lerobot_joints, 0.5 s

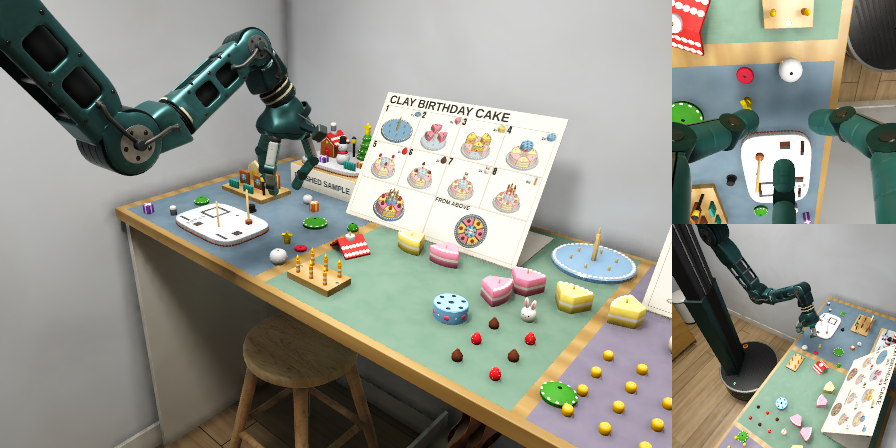R joints 23 27 92 -17 -89 -147, 515 -200 160, 0 11 -99, -52 85 10, 44, tips 0 -31 153, 26 15 153, -26 15 153. Torso joints 734. Base. Camera -373 -561 498, 88 25 -41, 27 -96 0
{"j1.pos": 22.7, "j2.pos": 26.9, "j3.pos": 92.2, "j4.pos": -17.0, "j5.pos": -88.6, "j6.pos": -147.2, "grip.pos": 30, "thumb_x.pos": 0.0, "thumb_y.pos": -30.7, "thumb_z.pos": 152.7, "index_x.pos": 26.0, "index_y.pos": 15.0, "index_z.pos": 152.7, "middle_x.pos": -26.0, "middle_y.pos": 15.0, "middle_z.pos": 152.7, "t1.pos": 734.3, "forward.pos": 0.0, "left.pos": 0.0, "turn_left.pos": 0.0}

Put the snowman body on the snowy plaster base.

{"j1.pos": 21.8, "j2.pos": 21.7, "j3.pos": 101.3, "j4.pos": -16.1, "j5.pos": -86.5, "j6.pos": -158.8, "grip.pos": 30, "thumb_x.pos": 0.0, "thumb_y.pos": -30.7, "thumb_z.pos": 152.8, "index_x.pos": 26.6, "index_y.pos": 14.7, "index_z.pos": 152.8, "middle_x.pos": -26.6, "middle_y.pos": 14.7, "middle_z.pos": 152.8, "t1.pos": 734.3, "forward.pos": 0.0, "left.pos": 0.0, "turn_left.pos": 0.0}
